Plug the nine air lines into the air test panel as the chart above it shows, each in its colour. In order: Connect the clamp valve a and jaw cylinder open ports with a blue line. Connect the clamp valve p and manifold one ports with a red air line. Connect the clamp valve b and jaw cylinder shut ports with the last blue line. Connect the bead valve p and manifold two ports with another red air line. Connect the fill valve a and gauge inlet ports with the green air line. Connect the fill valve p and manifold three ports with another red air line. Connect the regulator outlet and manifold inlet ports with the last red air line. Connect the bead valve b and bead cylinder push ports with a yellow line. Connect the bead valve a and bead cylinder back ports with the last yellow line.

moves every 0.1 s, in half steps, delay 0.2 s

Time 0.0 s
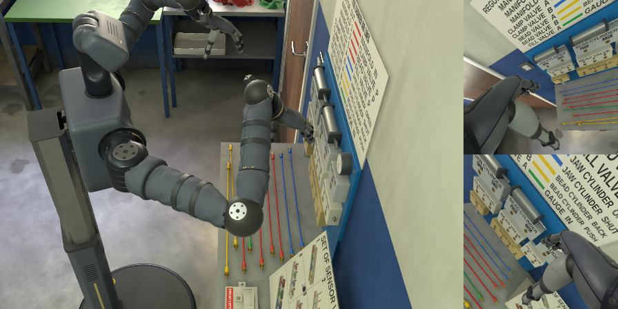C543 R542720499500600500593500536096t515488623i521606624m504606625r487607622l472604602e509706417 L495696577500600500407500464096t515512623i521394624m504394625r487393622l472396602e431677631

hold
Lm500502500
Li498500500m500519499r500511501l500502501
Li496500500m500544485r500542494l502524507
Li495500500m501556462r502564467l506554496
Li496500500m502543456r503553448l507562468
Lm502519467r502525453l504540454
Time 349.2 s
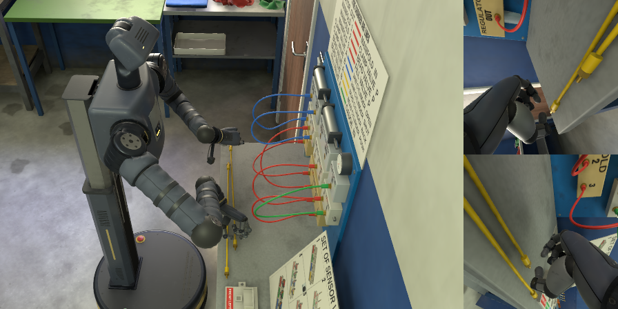C543 R508835496502574433600500504010t517529606i517565608m506544574r490540566l479539560e486767453 L502835624497574567400500495010t518471606i517435608m506457574r491459566l478460560e439800660

R498498499
hold
R500500500
R500510500 L500506500
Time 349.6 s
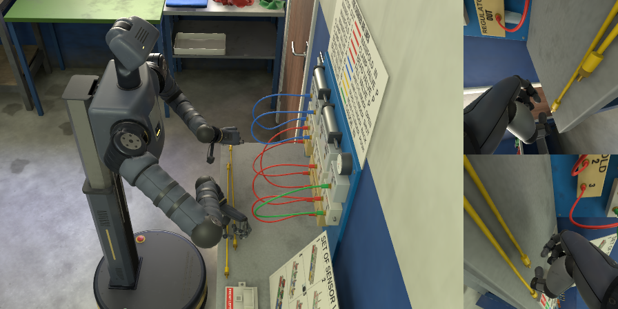C543 R508835495502574433600500504010t517529606i517565608m506544574r490540566l479539560e486767453 L502835624497574567400500495010t518471606i517435608m506457574r491459566l478460560e439800660

R500522500501500498500 L502514501
R500532500 L503520499
R500536500e500514511 L503520499499500502500
R506528501e502508510 L501518498
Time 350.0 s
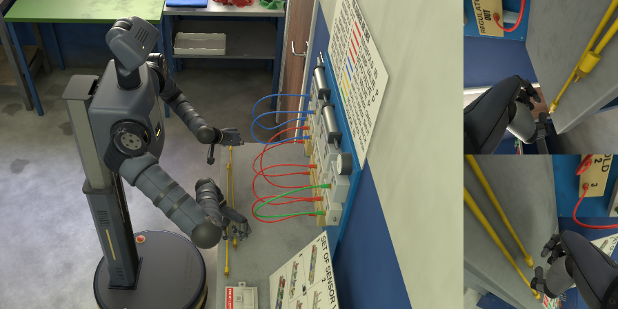C543 R508839495503574433600500504010t517529606i517565608m506544574r490540566l479539560e485769453 L503837624497574567400500495010t518471606i517435608m506457574r491459566l478460560e438801660

R519512502502500501500e504498506 L500516500
R523502501 L500514500
R525500502 L500514500
R515504500 L500516500
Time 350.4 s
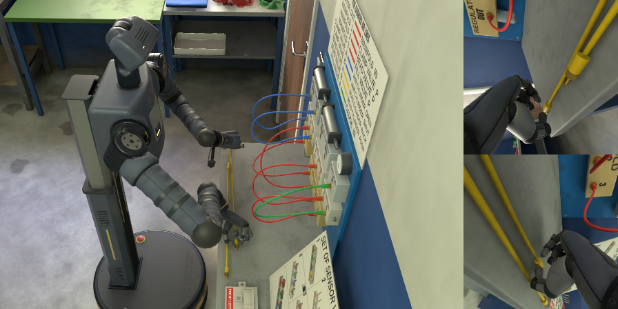C543 R511843496503574433600500504010t517529606i517565608m506544574r490540566l479539560e486770455 L503841624496574567400500495010t518471606i517435608m506457574r491459566l478460560e438801659

R501506498 L500518500
R494506499 L498514499
hold
hold
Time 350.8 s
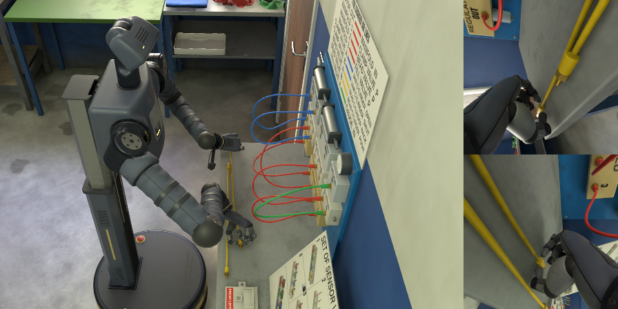C543 R513844496503575433600500504010t517529606i517565608m506544574r490540566l479539560e486770455 L503844624497574567400500495010t517471606i517435608m506457574r491459566l478460560e437801658

Ri500498500 Li500502500
Rt500503500i500495500 Lt500496500i501505500
Rt500504500
Ri501495500
Ri501495500 Lt500497500i500505500
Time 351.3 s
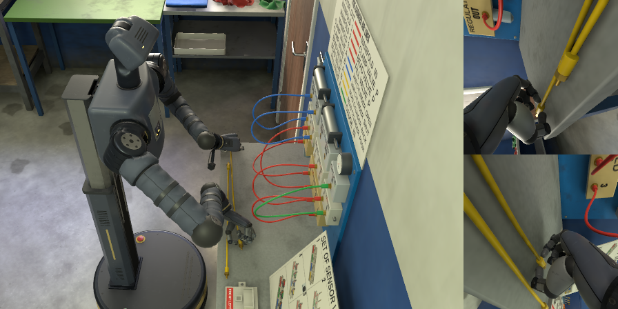C543 R513844496503575433600499504007t517531606i518563608m506544574r490540566l479539560e486770455 L503844623497575567400500495007t517469606i518437608m506457574r491459566l478460560e437801658

Rt500502500i500495500
Rt500497500i500495500 Lt500503500i500505500
Rt501503498i501496498m500500499r500500499l500500499 Lt501498498i501504498
Rt502511493i503489493m500500497r500500497l500500497 Lt501490494i502511494m500500497r500500497l501500498
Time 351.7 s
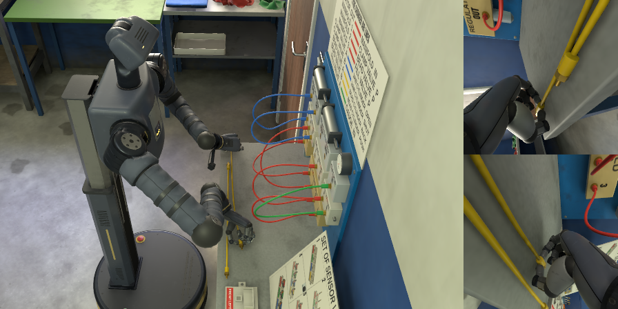C543 R513844496503575434600499504004t517533607i518559608m506544574r490540566l479539560e486770455 L503844623497575567400500495003t517467606i518440608m506457574r491459566l478460560e437801658

Rt503520489i504484489 L497504501t502481490i503515490
Rm500500497r500500497 Lt502482490i503516490m500500497l501500497
Rt502519490i503481489m500500497r500500497l501501498 Lt503481489i504518489m500500497r499500497
Ri504481488m500500497l501501498 Lm500500497l500500498
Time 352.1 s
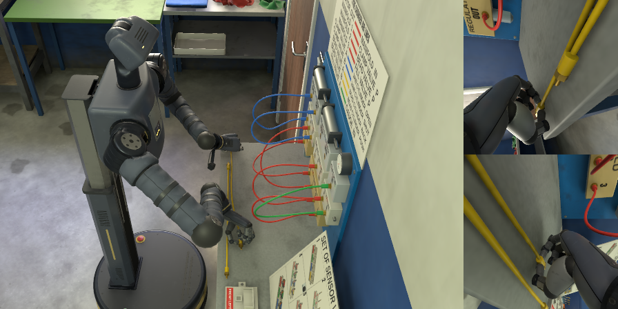C543 R513844496503575434600500504002t518534605i518559607m506544571r490540563l479539557e486770455 L503844624497575567400500495002t518466605i519441607m506457571r491459563l479460557e437801658

Rm500500497r500500497l501501498 Lt502481489m500500497r500500497l500500498
Rt502520488m500500497r500500497l500500498 Lm500500497r500500497l500500498
hold
Rm500500497r500501497l500500498 L500504500i504519488m500500497r500499497l500499498e525488513
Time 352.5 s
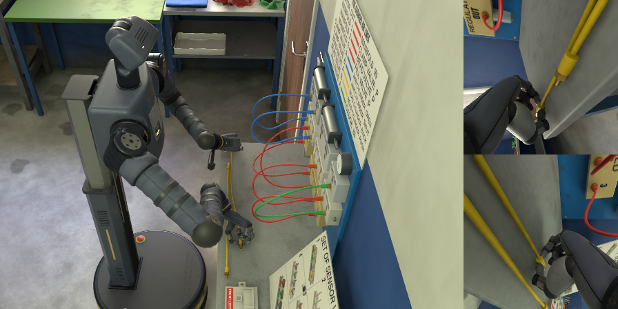C543 R513844496503575434600499504002t518534606i519558608m506544568r490540560l479541554e486770455 L503844623497575566400500495002t518466606i518441607m506457567r490460560l479460555e437801658

Le550474526
Rm500500497l500501498 Le560466528
Lm500499498r500499498l500499498e560464524
Rm500501498r500501499 Le559462519
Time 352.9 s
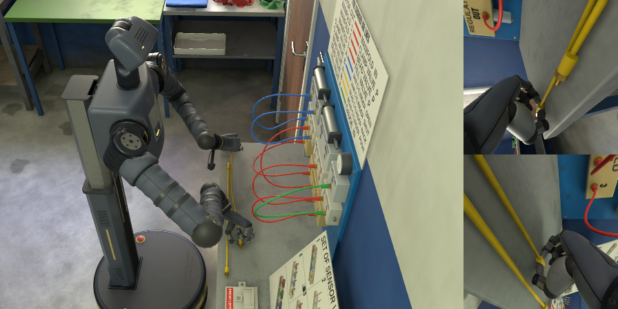C543 R513844496503575434600499504002t518534606i519559608m506544565r490541557l478541552e486770455 L503844623497575567400500495002t518466606i519441608m506457565r490459557l478459553e445797662

Le559462515
Lm500499499r499498499e559462510
Ri504481487r499502499 Le559462506
Le558462503
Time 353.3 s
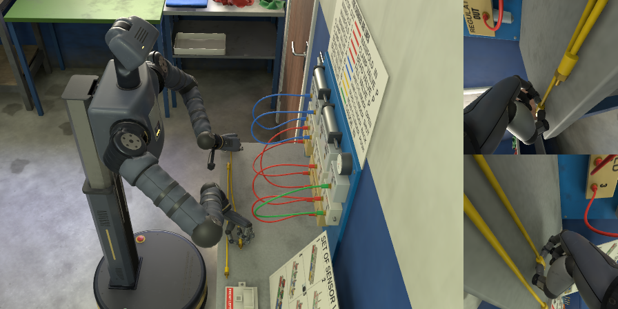C543 R513844496503575433600499504002t518534606i519559608m506545563r490541557l478541551e486770455 L503844623497575567400500495002t517466606i519441608m506456563r490458556l478458551e458789666

Le555462498
Le554460495
Le556460491
Le556460487
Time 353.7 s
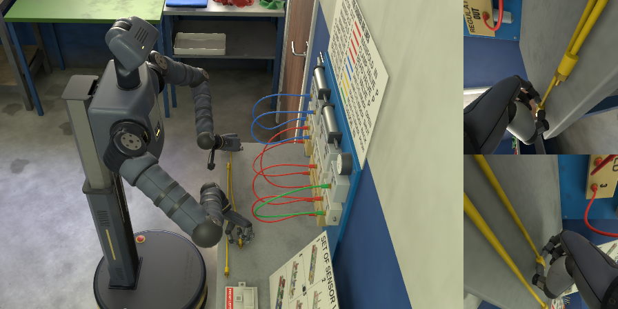C543 R513844496503575434600500504002t518534606i518559608m506545563r490543556l478541551e486770455 L503844623497575567400500495003t518466606i519441608m506455562r490457555l478458551e469781666

Le555458484
Le554458480
R498488499 L500488500501502503500e541460485
R499462502500496500500 L499464497503506503500e522466499
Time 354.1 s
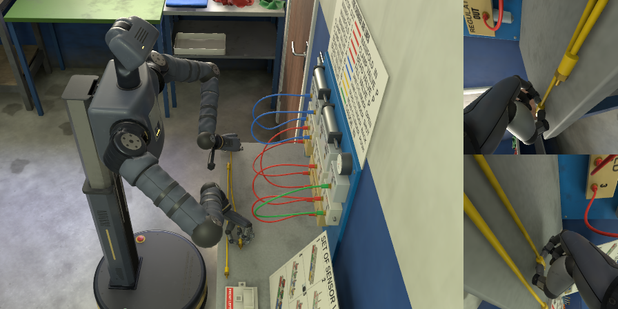C543 R513844496503575434600499504002t518534606i518559608m506545563r490543556l478541551e486770455 L503844623497575567400500495003t517466606i519441608m506455562r490457555l478458551e481772663

R496448505501490498500t502517490i504483488l500501499 L502446494503512503500t502483490i503517489e512466507
R487452505503482497500t501513493i503486491m500501499r500501499 L505444493505518504500t502487493i503513492m500500499l500499499
R482468505504476495500t500508496i502490494 L509450493508524508500t501492496i501509495
R478486506505470493500 L513460490509530510500
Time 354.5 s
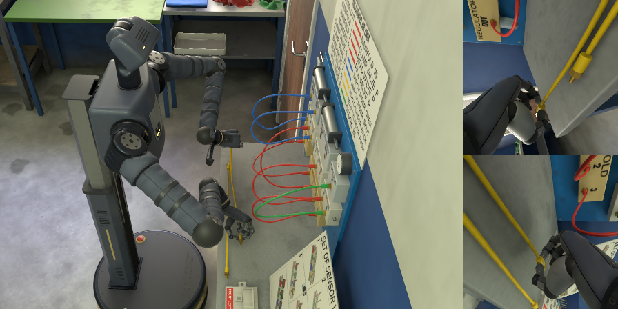C543 R512835497508575435599499511003t518534606i518559608m506545563r490543556l478542551e486765451 L504834623501573568400498504003t518466606i518441608m506455562r490457555l478458551e484765664

R477494508505466493500e489480476 L515464480510534511500
R482492512507466494500m500499501e485482474 L513462469510536511500m500500501
R487488516507466494500e475490467 L510454452509536510500
R491486520506466496500e466496462 L508448436509536510500
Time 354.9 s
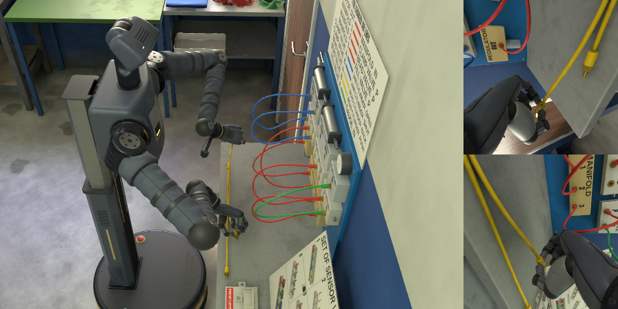C543 R508832499527577442594493534003t517534606i518558608m506546562r490544555l478542550e483761446 L507826619512569572404489527003t518466606i518442608m506455562r490456555l478457550e487758664

R495482522506464496500t501509495e464496463 L505442422509534510500e552462446
R500478524507466494500r500500501e469488467 L504438415509534510500e557460433
R505478524507466494500t501511494i503488492e473484471 L503436412509534508500e549462432
R509476525507468494500t501510495i502489493e471484470 L501438411509532510500e542468429
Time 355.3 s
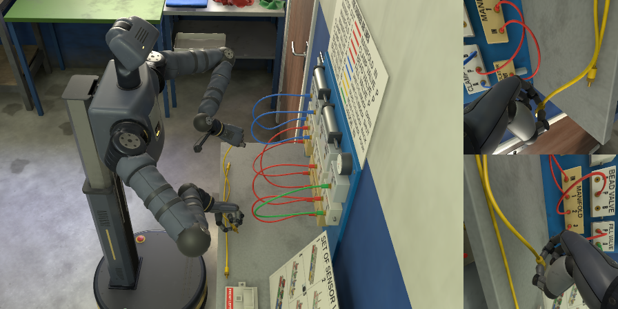C543 R508828504543578454582488556003t517534606i518558608m506545563r490544555l478542550e476760439 L509814603526565571416480550003t518466606i518442608m506455562r490456555l478457550e497750654

R510472526507468494500t501511495i501488492e472480473 L504436410509532510500e539464430
R517468527507468494500t502513494i500486491 L509434413509532510500t501491496i502509495e532458435
R523460527507468494500t503515492i504484489 L519432417509532510500l501501501e526448450
R531452529507468494500t503517490i504483488 L527430422509532510500t501489495i502511494e518444458
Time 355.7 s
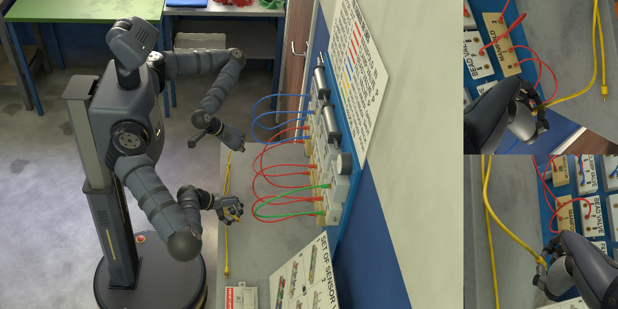C543 R511823510555578470566482573002t517534606i518558608m506545563r490544556l478542550e472755433 L510800584539563567432470567002t518465606i518442608m506455562r490456555l478457550e505742640

R541442531506466496500t503519489i504481487 L538426432507534509500t501487493i502513492
R550434530506466496500 L550426441507534509500t502485492i503515491
R559426530507468494500t503520488i505480486 L560426452507532509500t502483491i503517489
R567422527507470494500i504480486 L568430464507532509500t503481489i501518487
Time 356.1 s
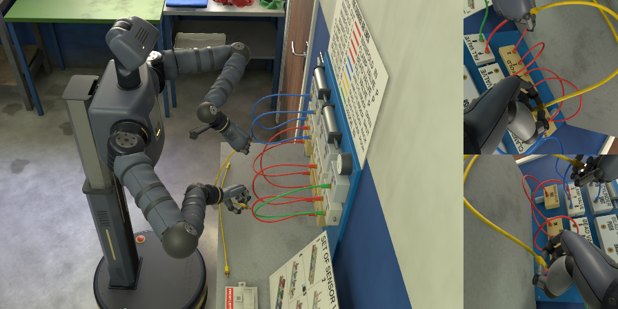C543 R519811517563576487545477586002t517534606i519558608m506545563r490544556l478542550e470744430 L519784569550562561453461579001t518465606i522443608m506455562r490456556l478458551e508730634

R572422525506470496500 L575432472507532509500i503519487
R578426525506470496500e516442509 L582436472508530508500e495478507
R585440521507470494500e521454516 L585442469508530508500
R591456517507472494500 L589450466508530508500
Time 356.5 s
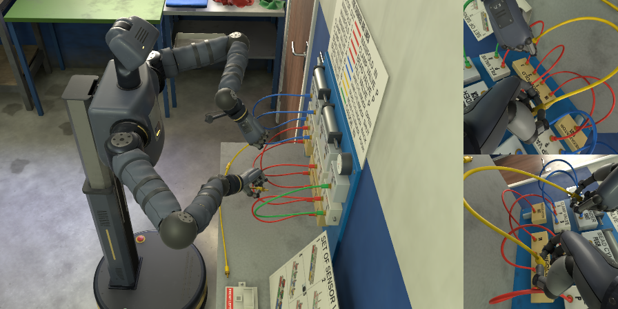C543 R535794524567574505525472593002t517534606i518558608m506545563r490544556l478542550e471732430 L535770561558563552474454585001t518465606i518443608m506455562r490456556l478458551e507722635

R592478509506474496500 L592462463508528508500
R592498505505476498500 L592474463506526507500
R582508501503480497500 L581486468505520504500
R567506501503486497500 L565492476503514503500
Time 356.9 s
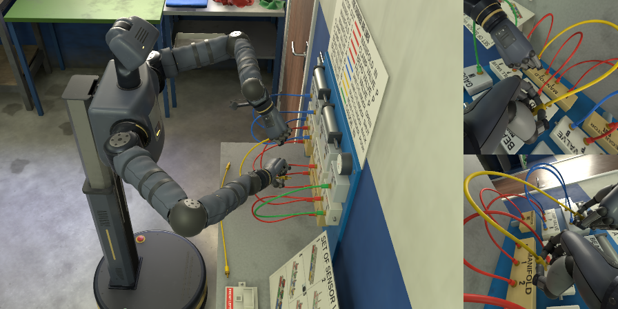C543 R554789527566572521505468594002t517534606i518558608m506545563r490544556l478542550e478730435 L554761553564564543495448585001t518465606i518443608m506455562r490456556l478458551e508720629

R552502501503492499500 L551496483502510501500
R542496503 L543500490
R529494504t502518490i504482487r500500499 L528502495
R513498501t501514493i503486491m500501499 L513502499
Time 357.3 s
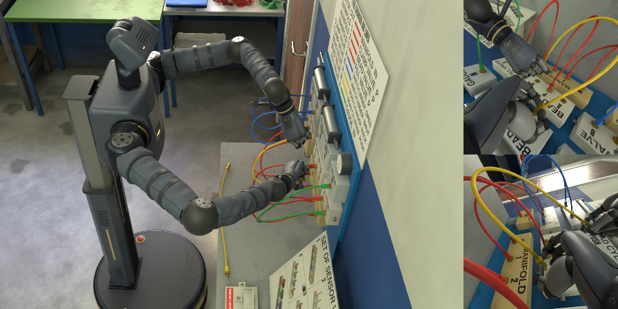C543 R567789527565571527498466594002t518534606i518558608m506545563r490544556l478542550e484734440 L567760549566564539502447584001t518465606i518443608m506455562r490456556l478458551e509722622

Rt501509496i502490494 L503500499t501485492i503515490l500500499
Rm500500499 Lt501489495i503511493m500500499r500500499l500499499
Lt501492496i502509494
Rm500499501
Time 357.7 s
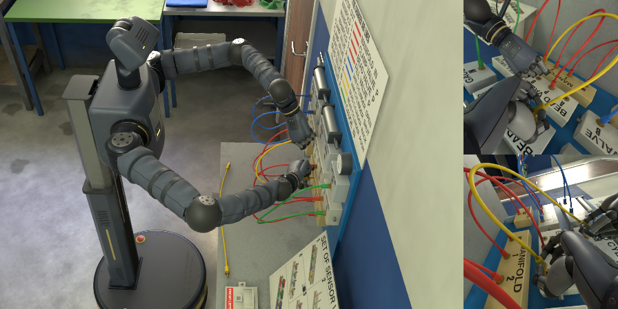C543 R569789527565571527498466594003t517534606i518558608m506546562r490543555l478542550e485734441 L569761549566564539502447585001t518465606i521443608m506455562r490456555l478458550e510722621

Lt501491495
R501500503 L499500502
hold
hold
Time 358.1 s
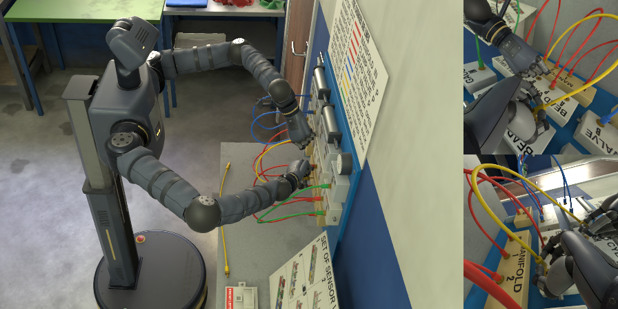C543 R569789527566571527498466594002t517534606i519558608m506545563r490543555l478542550e485734441 L569761549566564539502447585002t518465606i519443608m506455562r490457555l478457550e509722621

hold
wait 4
L504510506499502497500
L509522508500504496500
L512530512501504494500
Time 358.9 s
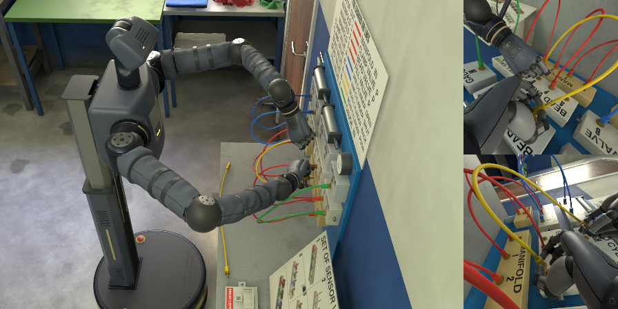C543 R569789527566571527498466594002t517534606i519558608m506545563r490543555l478542550e485734441 L569761549567564539502447585002t518465606i519443608m506455562r490457555l478457550e509723622

L512530512499504493500e499512517
L512530512499504493500
L511528509499504493500
L510528511501504494500
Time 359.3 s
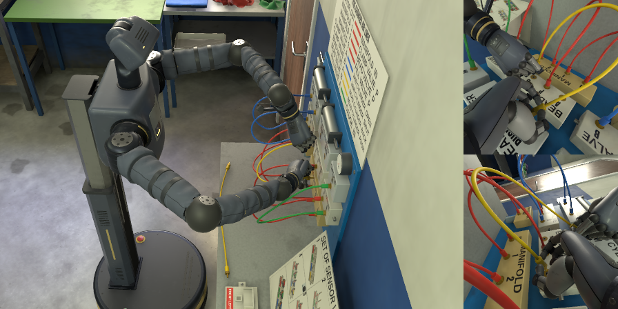C543 R569789528566571527498466594002t517534606i519558608m506545563r490543555l478542550e485734441 L572767551571561537502447585002t518465606i519443608m506455562r490457555l478457550e509726625

L513528510501504494500
L513518501
L511506494
L511490490
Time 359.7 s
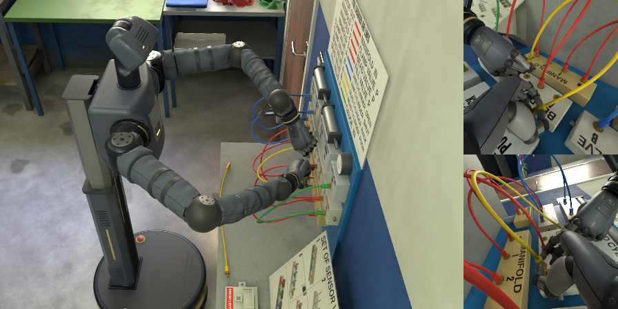C543 R569789528566571527499466594002t517534606i519558608m506545563r490543555l478542550e485734441 L575773553574558535502447585002t518465606i519443608m506455562r490457555l478457550e509729627

L509482489
L508478492t502491496m500500501r500500501l501501501
L502482496
L494484498
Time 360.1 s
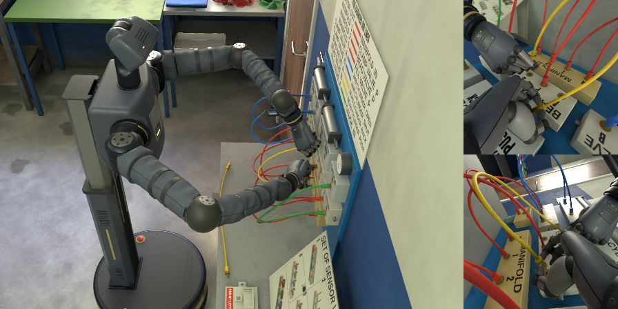C543 R569789527566571527499466594002t517534606i519558608m506545563r490543555l478542550e485734441 L577770551574558535502447585002t518465606i519443608m506455562r490457555l478458550e510728624

L487484494t501490496i501511493
L484482491t502488495i502513492
L485480489t502486493i503515490
L489482491t502484492i504517488
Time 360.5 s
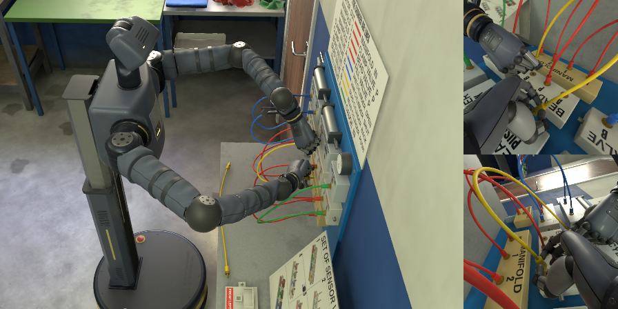C543 R569789528565571527499466594002t517534606i519558608m506545563r490543555l478542550e485734441 L575767550574558535502447585002t518465606i518442609m506455562r490457556l478458551e510727624

L490486493t502482490i504519486
L479494498t502481489i503520484
L470496500
L475490502500496504500i504520484
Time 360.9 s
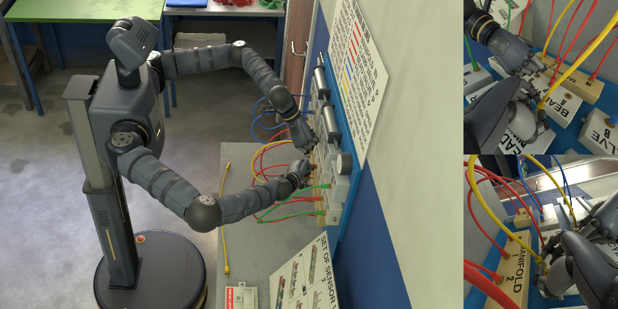C543 R569789527565571527499466594002t517534606i519558608m506545563r490543555l478542550e485734441 L572765548574558535502447585002t518465606i519442609m506455562r490457556l478458551e510725624

L488482502500492511500t502485492i503516488
L496476500500492515500t501489495i502513491m500500499r500500499l500499499e499476482
L496478498500492515500t501492497i502510493
L498486499
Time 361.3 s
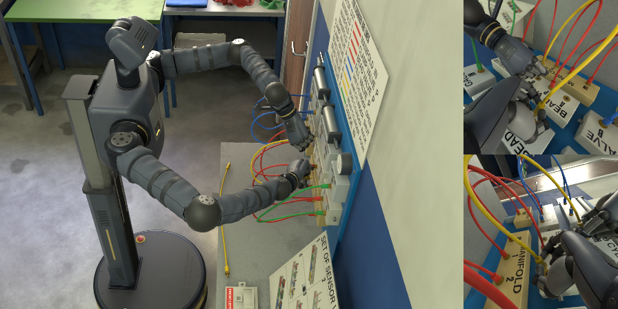C543 R569789528566571527498466594002t517534606i519558608m506545563r490543555l478542550e485734441 L569762549569562537502447585001t519465606i519442608m506455562r490457556l478458551e509722623

L497494501
hold
hold
hold
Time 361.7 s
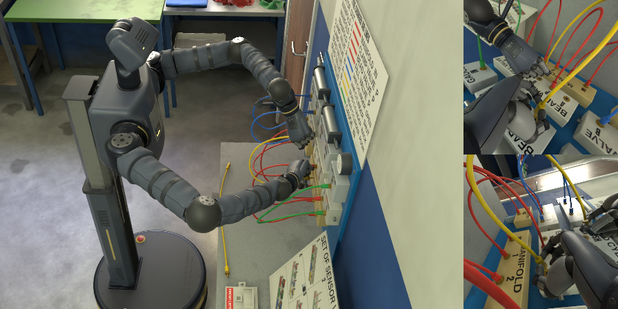C543 R569789528566571527498466594002t517534606i519558608m506545563r490543555l478542550e485734441 L568760549566565539502447585002t518465606i520442608m506455562r490457555l478457550e509721622

hold
hold
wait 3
R504502500500498504500 L507502503501498503500
R512502498501494509500 L514504508500498504500
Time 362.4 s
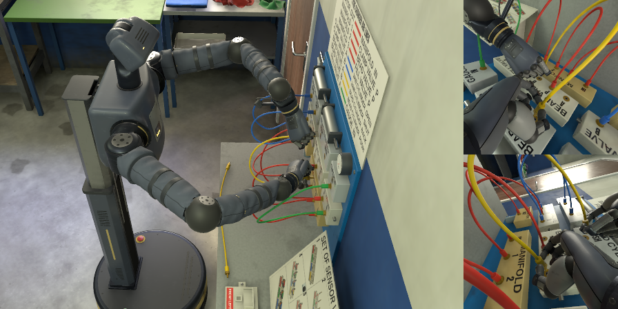C543 R569789528566571527498466594002t517534606i519558608m506545563r490543555l478542550e485734441 L568760549566565539502447585002t518465606i520442608m506455562r490457555l478457550e509721622

R514500497 L515504506
R513498499i502489493 L512502503
R508498501499500502500 L510498498
R508498501 L508496497
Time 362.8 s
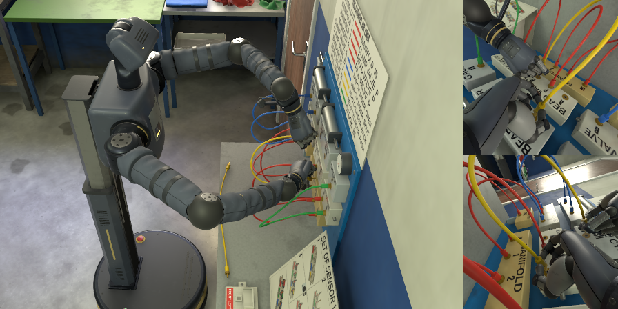C543 R571790527562573528497466594002t517534606i519558608m506545563r490543555l478542550e487733444 L571761550564566540502447585002t518465606i520442608m506455562r490457555l478457550e509722621

R509498499 L507498499
R509500499 L507500499
R509498499 L509500499
R506498501501500498500 L507498499501500498500
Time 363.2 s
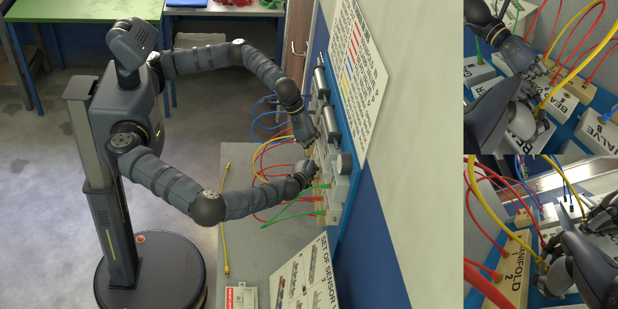C543 R573789527561574528498466594002t518534606i518558608m506545563r490543555l478542550e488733445 L572760549564566540502447585002t518465606i520442608m506455562r490457555l478457550e510722620

R503498499501504492500t501508497i502491494 L504498500501504494500t501493498i501510494m500500501r500500501l501501501
R502496496499506487500t500507497 L503496497501506487500
R502496496501506483500t500507498i502492495 L503496499499508487500t501492497i501511493
R502496496501506483500t500508497i502491494 L501496498498508488500t501490496i501512492
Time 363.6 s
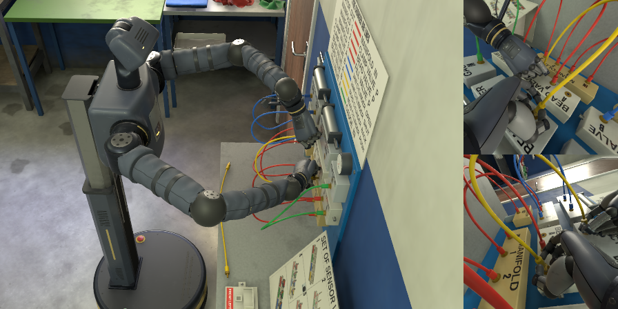C543 R574789528565571528498466594003t518534607i518558608m506545563r490543555l478542550e487735444 L573760549567564538502447585002t519465606i520442608m506455562r490457556l478458550e510722620

R501496498500506485500t501509496i502490494 L503496499499506491500t501488495i502513491
R501496498501506487500t501511495i502489493 L503496499499504491500t501487494i502514490
R501498498500504489500t501510496i501490494 L504494500500504489500t501486493i504515490
R501498498500504489500t501511495i501489493 L504494502500506489500
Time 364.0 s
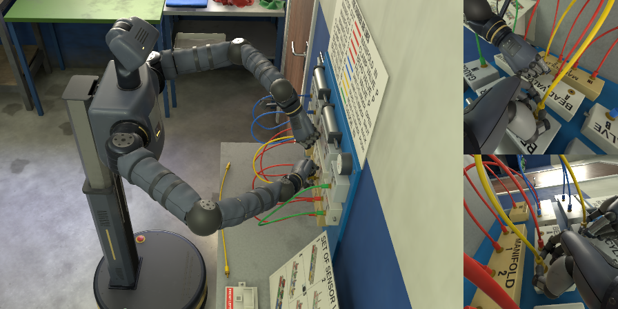C543 R574788527573563525498466594003t518533607i519558608m506545563r490543555l478542550e485741441 L574759548573559535502447585002t519466607i518442608m506455562r490457556l478458551e509722623

Rt500507497i499492495
Rt501508496i501491495
Rt500506497i499493495
Rt501508496i501491495
